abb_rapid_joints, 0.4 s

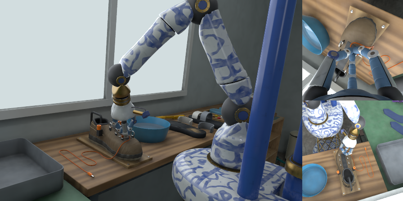R joints -36 22 2 119 -35 49 -19, 423 146 106, 20 -37 -91, 18 92 -34, 0, tips 0 -5 146, 8 4 146, -8 3 146. Torso joints 500. Base. Camera -271 763 431, 67 -72 -20, -71 -69 9
MoveAbsJ [-35.5,21.6,2.3,118.7,-34.6,49.3,-18.8], vmax, fine, tool0;
g_MoveTo 0.0;
Set_thumb [0.0,-5.2,146.0];
Set_index [8.0,3.7,145.6];
Set_middle [-8.5,3.4,145.6];
Set_torso [499.7];
Set_base [0.0,0.0,0.0];

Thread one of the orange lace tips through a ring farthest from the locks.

MoveAbsJ [-33.1,19.5,2.7,121.2,-32.7,44.2,-20.6], vmax, fine, tool0;
Set_thumb [0.0,-6.3,144.1];
Set_index [5.5,3.4,142.9];
Set_middle [-5.0,3.1,143.0];
Set_base [-0.1,0.0,0.0];
